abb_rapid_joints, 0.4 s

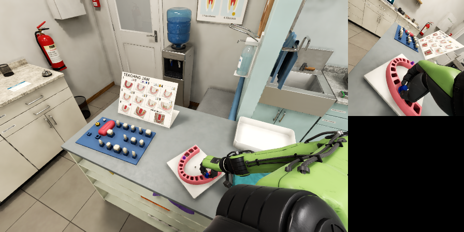R joints -53 72 105 -12 66, 289 -432 64, 2 -3 -100, 99 11 1, 13, tips 15 33 124, 24 61 125, 6 60 126, -10 40 66. Torso joints 900. Base. Head -42 42. Camera 112 -56 782, 55 -50 -67, -67 -74 0
MoveAbsJ [-53.0,71.8,104.7,-12.4,65.7], vmax, fine, tool0;
g_MoveTo 12.7;
Set_thumb [15.0,32.7,124.2];
Set_index [24.1,60.6,125.1];
Set_middle [6.0,60.1,125.6];
Set_ring [-10.0,40.1,66.0];
Set_torso [899.7];
Set_base [0.0,0.0,0.0];
Set_head [-41.9,42.0];

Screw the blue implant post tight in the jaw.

MoveAbsJ [-48.7,64.6,111.6,-35.7,81.4], vmax, fine, tool0;
g_MoveTo 0.0;
Set_thumb [15.8,40.3,122.1];
Set_index [23.3,57.3,124.4];
Set_middle [6.0,55.6,123.7];
Set_ring [-10.0,40.1,64.5];
Set_torso [898.3];
Set_base [0.1,0.0,0.0];
